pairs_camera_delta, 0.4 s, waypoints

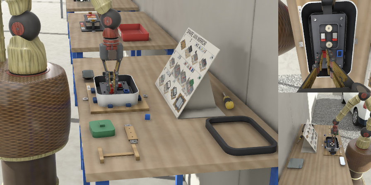R -112 -25 1847, 0 94 33, 99 -5 15, 11. Base. Camera 658, 1 -94 -33

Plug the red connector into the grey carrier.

position x=+0 y=+1 z=+1 rotation rx=+0.0 ry=+0.0 rz=+0.1 grip=+15 | base forward=+0 left=+0 turn_left=+0.0
